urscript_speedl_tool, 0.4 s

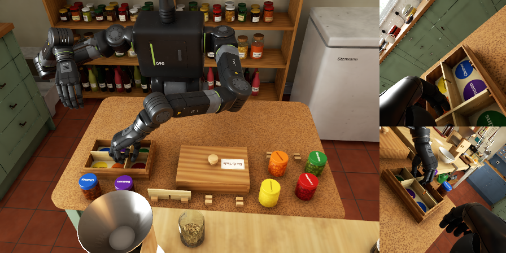R -410 593 837, 4 99 -13, 28 -14 -95, 60, tips 14 9 124, 21 84 125, 4 84 125, -13 85 122, -28 87 109. L -224 686 636, -6 99 -14, 100 7 7, 19, tips 15 -30 125, 23 -64 125, 7 -64 125, -10 -40 66, -21 -40 59. Base. Camera 1590, -2 66 75, 100 3 0

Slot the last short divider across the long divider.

speedl(in_tool([0.000, 0.000, 0.000, 0.00, 0.00, 0.00]), a=5) # right
rq_move(95) # right
set_thumb([0.000, 0.000, 0.000]) # right
set_index([0.000, 0.000, 0.000]) # right
set_middle([0.000, 0.000, 0.000]) # right
set_ring([0.000, 0.000, 0.000]) # right
set_little([0.000, 0.000, 0.000]) # right
speedl(in_tool([-0.020, 0.002, -0.087, -0.01, 0.00, -0.10]), a=5) # left
rq_move(203) # left
set_thumb([0.000, 0.000, 0.000]) # left
set_index([0.000, 0.000, 0.000]) # left
set_middle([0.000, 0.000, 0.000]) # left
set_ring([0.000, 0.000, 0.000]) # left
set_little([0.000, 0.000, 0.000]) # left
set_base([0.000, 0.000, 0.000])
